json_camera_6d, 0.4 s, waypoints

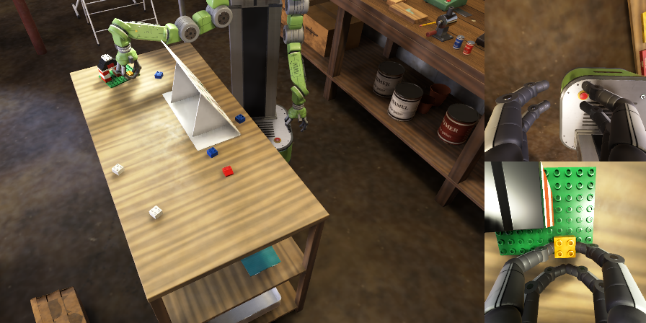R -535 -415 1827, -4 60 80, 75 -51 42, 25, tips 19 -20 146, 18 20 146, -18 6 141, -18 -4 141. L 297 -188 2117, 2 68 73, -100 5 -2, 49, tips 18 33 146, 18 -33 146, -18 -33 146, -18 33 146. Base. Camera 1865, -2 -68 -73
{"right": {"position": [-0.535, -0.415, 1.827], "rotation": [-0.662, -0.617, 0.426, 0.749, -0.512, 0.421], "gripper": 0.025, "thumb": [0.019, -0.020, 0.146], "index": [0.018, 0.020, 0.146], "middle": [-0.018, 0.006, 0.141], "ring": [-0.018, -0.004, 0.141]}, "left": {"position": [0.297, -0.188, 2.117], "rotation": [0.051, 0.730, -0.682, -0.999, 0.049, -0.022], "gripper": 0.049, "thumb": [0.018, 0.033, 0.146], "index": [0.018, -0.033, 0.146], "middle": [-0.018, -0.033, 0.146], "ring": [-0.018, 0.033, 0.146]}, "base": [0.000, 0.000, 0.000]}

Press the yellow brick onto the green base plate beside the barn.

{"right": {"position": [-0.534, -0.415, 1.827], "rotation": [-0.662, -0.614, 0.430, 0.749, -0.514, 0.418], "gripper": 0.028, "thumb": [0.019, -0.022, 0.146], "index": [0.018, 0.022, 0.146], "middle": [-0.018, 0.007, 0.141], "ring": [-0.018, -0.005, 0.141]}, "left": {"position": [0.297, -0.188, 2.117], "rotation": [0.051, 0.729, -0.682, -0.999, 0.049, -0.023], "gripper": 0.050, "thumb": [0.018, 0.033, 0.146], "index": [0.018, -0.033, 0.146], "middle": [-0.018, -0.033, 0.146], "ring": [-0.018, 0.033, 0.146]}, "base": [0.000, 0.000, 0.000]}
